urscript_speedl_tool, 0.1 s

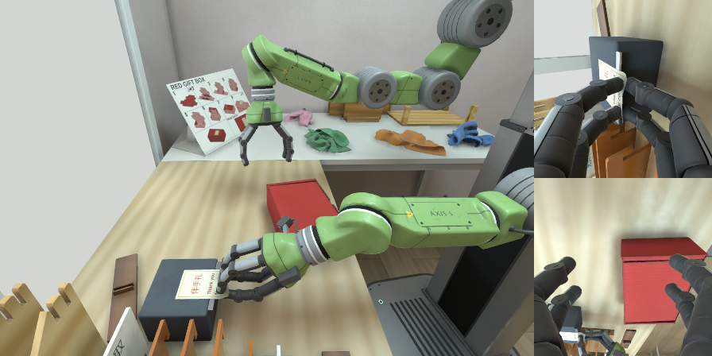R -5 328 660, 4 98 -20, 98 0 20, 100, tips 18 -58 147, 18 57 147, -18 58 147, -18 -58 146. L -72 398 314, -86 50 -2, 50 86 1, 0, tips 19 8 147, 18 -7 147, -18 -7 147, -18 7 147. Base. Camera 1258, 0 51 86, 100 1 0

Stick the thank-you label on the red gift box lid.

speedl(in_tool([0.000, 0.000, 0.000, 0.00, 0.00, 0.00]), a=5) # right
rq_move(53) # right
set_thumb([0.000, 0.000, 0.000]) # right
set_index([0.000, 0.000, 0.000]) # right
set_middle([0.000, 0.000, 0.000]) # right
set_ring([0.000, 0.000, 0.000]) # right
speedl(in_tool([-0.001, -0.053, -0.019, 0.00, 0.00, 0.00]), a=5) # left
rq_move(254) # left
set_thumb([0.000, -0.017, -0.007]) # left
set_index([0.000, 0.017, -0.007]) # left
set_middle([0.000, 0.013, -0.015]) # left
set_ring([0.000, -0.024, -0.016]) # left
set_base([0.000, 0.000, 0.00])
